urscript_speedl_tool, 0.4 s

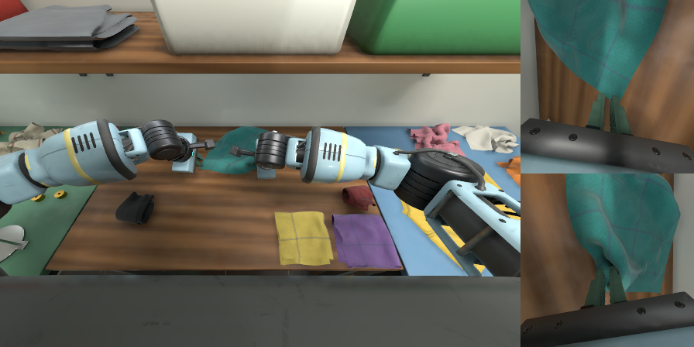R 2 466 373, -11 85 51, -6 -51 86, 8. L -210 465 385, 7 89 44, -6 45 -89, 10. Base. Head 0 54. Camera 1271, 0 81 58, 100 0 0

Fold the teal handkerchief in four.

speedl(in_tool([-0.022, -0.026, -0.021, 0.46, -0.04, -0.07]), a=5) # right
rq_move(201) # right
speedl(in_tool([0.005, 0.000, -0.011, -0.39, -0.02, 0.07]), a=5) # left
rq_move(197) # left
set_base([0.000, 0.000, 0.000])
set_head([0.00, 0.00])
